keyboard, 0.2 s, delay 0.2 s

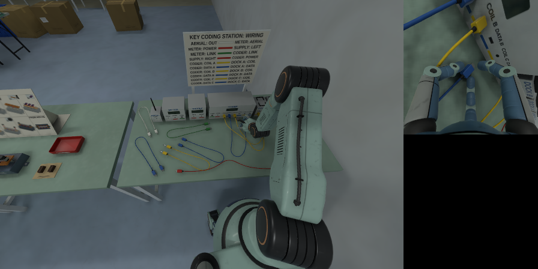R 300 746 594, -3 67 74, 85 -37 37, 30, tips 0 -22 146, 20 12 147, -20 12 146. Base. Head -11 56. Camera 767, 0 83 55, 100 0 0

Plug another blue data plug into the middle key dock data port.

> x14 thumb 0 10 0 index -9 -5 0 middle 10 -6 0
